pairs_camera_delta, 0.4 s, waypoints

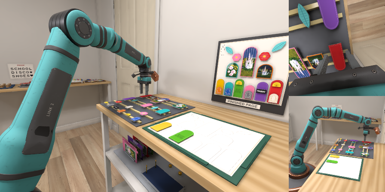R -3 -24 1024, -1 97 23, -62 -18 77, 54. Base. Camera 249, 1 -97 -23

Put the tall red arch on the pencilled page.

position x=+0 y=+17 z=+4 rotation rx=+0.0 ry=-0.1 rz=+0.0 | base forward=+0 left=+0 turn_left=+0.0
